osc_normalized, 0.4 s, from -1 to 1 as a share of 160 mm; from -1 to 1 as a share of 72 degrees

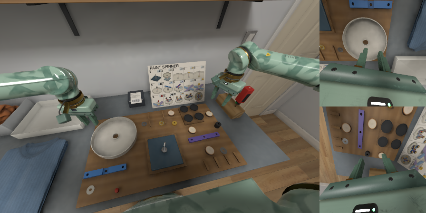R 443 -379 240, -1 1 -100, 92 40 0, 52. L 448 222 217, -2 0 -100, 22 98 0, 30. Base. Head -12 47. Camera 128 -16 604, 67 -14 -73, -20 -98 0

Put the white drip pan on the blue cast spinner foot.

[0.177, -0.276, -0.373, -0.007, -0.002, -0.267, 0.06, 0.251, 0.235, -0.448, -0.003, 0.000, -0.055, 0.45, 0.000, 0.000, 0.000, 0.000, 0.000]
